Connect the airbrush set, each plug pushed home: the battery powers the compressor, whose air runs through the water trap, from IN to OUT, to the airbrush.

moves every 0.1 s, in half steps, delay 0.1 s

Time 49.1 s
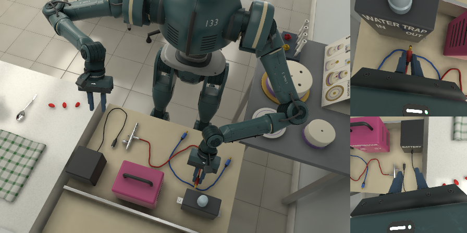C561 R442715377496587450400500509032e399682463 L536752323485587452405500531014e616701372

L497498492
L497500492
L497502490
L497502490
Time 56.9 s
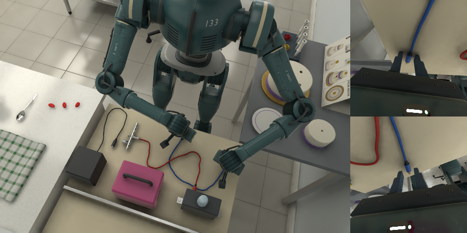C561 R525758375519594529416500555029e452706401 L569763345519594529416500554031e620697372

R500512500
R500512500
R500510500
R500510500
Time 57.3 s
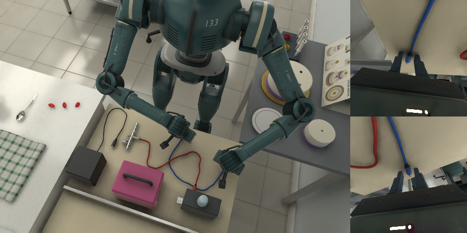C561 R525761375519594528417500555029e452707402 L569763345519594529416500554031e620697372

R500512500
R500512500
R500512500
R500512500
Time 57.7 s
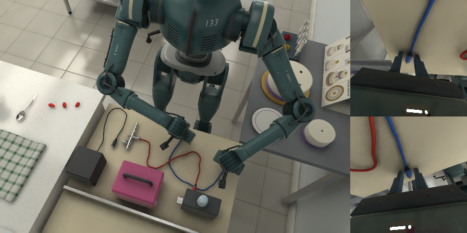C561 R525763375519594528417500555029e452708402 L569763345519594529416500554031e620697372

R500510500
R500500500
hold
hold
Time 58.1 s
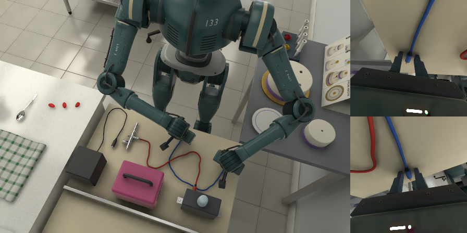C561 R525764375519594528417500555029e453708402 L569763345519594529416500554031e620697372

hold
hold
hold
R502500501
R504498502500500500471 L500498500500500500470
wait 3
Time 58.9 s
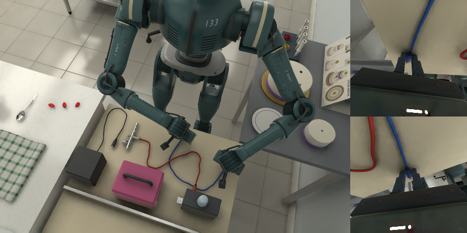C561 R525764376519594528417500555015e453708402 L569763345519594529416500555015e620697372

hold
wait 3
R500498500 L500498500
R500490500 L500488500
R498478499500498500500 L500478500500502500500
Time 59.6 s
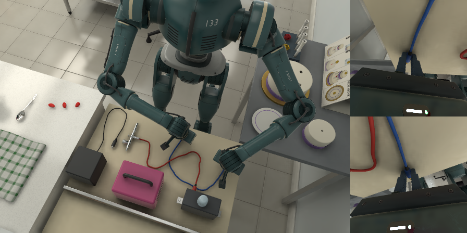C561 R525763376519594528417500555014e453708402 L569762345519594529416500555014e620697372

R494468500500492500500 L502466496500508500500
R488462502500484500500 L503458493500518500500
R478462502502470501500 L509458489500532500500
R467466502502456501500 L512462486500548500500
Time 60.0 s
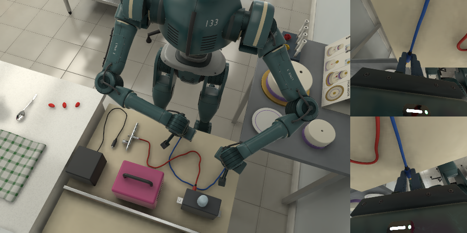C561 R524756376516594530412500547014e452705401 L570754344522594526422500563014e621694371

R459474500500444500500 L513470479502560501500
R452484500500434500500 L512478477500570500500
R451490497502430501500 L510484476500574500500
R452490496502430501500e492458484 L508484475500574500500
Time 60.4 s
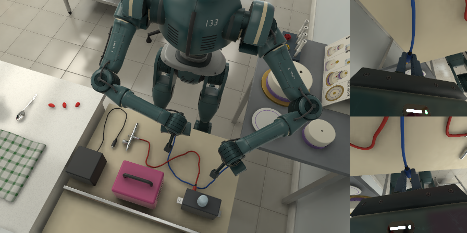C561 R514751376502594534400500505014e450699398 L573748340531594514459500591014e621689369

R456490497500430500500e489456485 L505486476500572500500
R456490497500430500500e489452485 L501486477500572500500
R457492493500430500500e491452485 L496488479500572500500
R460492492500430500500e488464493 L491488479499574502500
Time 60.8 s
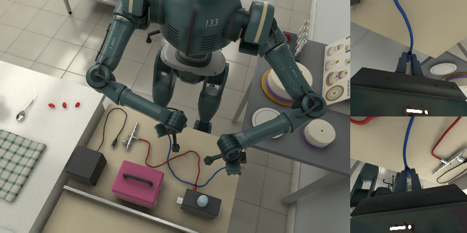C561 R504749375484594530412500453014e448690395 L573745335534594495513500599014e623686369

R463494491500430500500e488474497 L488490482500574500500
R465494490500430500500 L483490482500574500500
R470494488502430501500 L478494485500574500500
R473496487502430501500 L473496487501572503500
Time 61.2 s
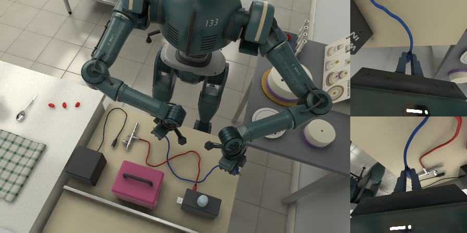C561 R496748373471594518447500415013e445683394 L570743331527594478564500577014e625682369

R476496486501430498500 L470496490501572503500
R479498487501430498500 L465496490500574500500
R482500486500430500500 L463498491500574500500
R485500483500430500500 L462500493499572502500
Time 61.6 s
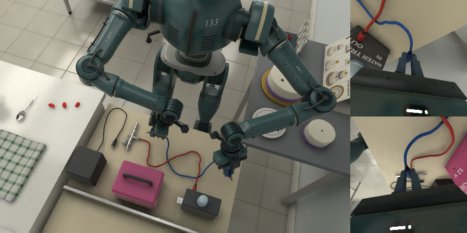C561 R491747370466594501498500400013e442679394 L563742328511594467595500532014e628680371

R490500483501430498500 L460502492499568502500
R492500484501432498500 L461506490500562500500
R495502485500432500500e475494514 L467516486500550500500
R495504485500430500500 L473524481499536502500
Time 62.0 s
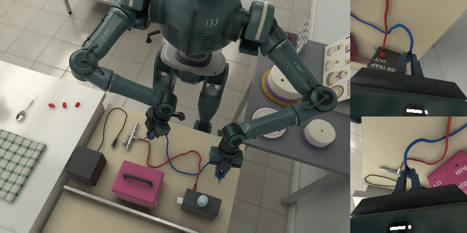C561 R489747366470594483548500412013e437674396 L555743326494594466599500484014e628679371

R498504484500430500500 L483528478499520502500
R500504483500430500500 L489528478500508500500
R502504486501438498500 L492524482
R500502489501448498500 L496516488
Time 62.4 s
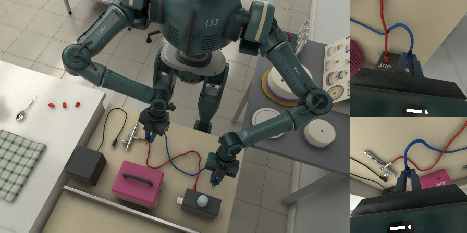C561 R489748363482594470586500449013e431672399 L552749322489594468596501471014e625681369

R501502492500462500500 L498506495
R502502496500476500500
R501500498500488500500 L501500498
hold
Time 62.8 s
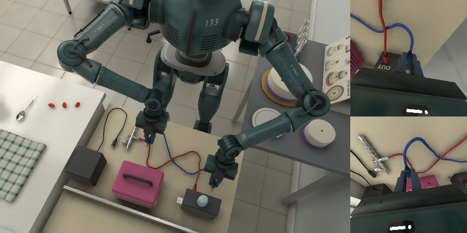C561 R489749361490594467596500471013e428670401 L551751320489594467596501471014e624682369

L500500500500502500500
hold
hold
hold
L502502496
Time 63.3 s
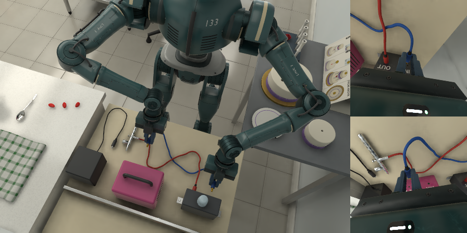C561 R489749361490594467596500472013e427670402 L551751320489594467595501470014e624682369

L501504492500498500500
L502504490
L502504490
L501504492
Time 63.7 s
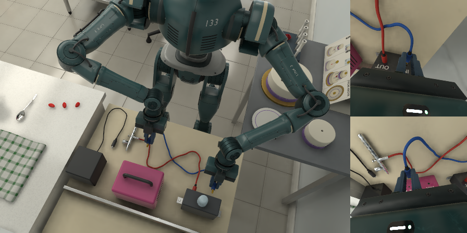C561 R489749361490594467596500472013e427670402 L551752319489594467596501471014e623683368

L501504492
L502504490
L502504490
L499502491498498499500
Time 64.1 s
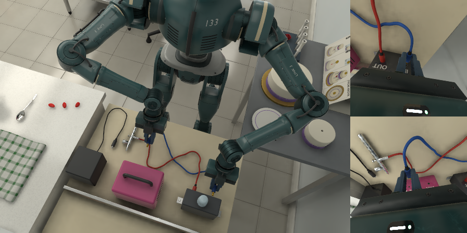C561 R489749361490594467596500472013e427670402 L552753316489594467596501471014e623683368

L497502490
L497502490501500498500
L497502490
L496500490
